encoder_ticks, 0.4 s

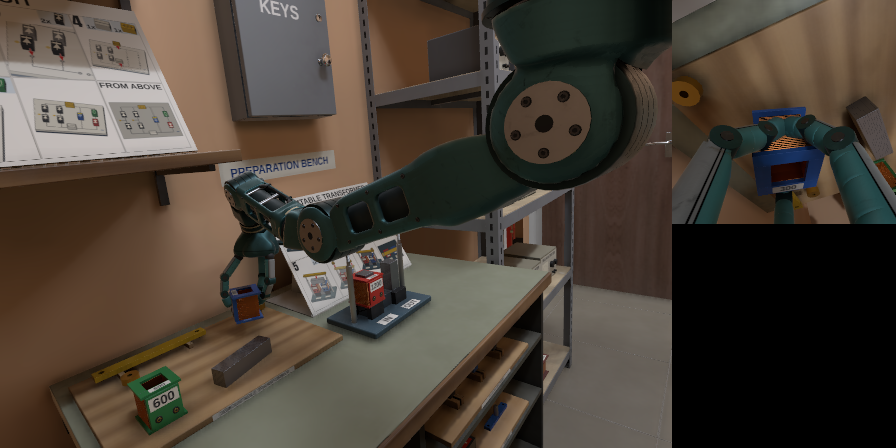R joints 9 63 47 -18 -88 -133, 680 -98 901, -5 20 -98, -54 82 20, 33, tips 0 -6 152, 6 3 152, -54 31 152. Torso joints 570. Base. Camera 30 383 1203, 63 -75 -20, -78 -62 -11
2147,2769,2583,1838,1049,530,33,0,-6,152,6,3,152,-54,31,152,570,0,0,2048

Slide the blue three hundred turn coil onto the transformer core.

2179,2680,2779,1877,984,671,18,0,17,136,-24,-14,126,-17,10,145,570,0,0,2048
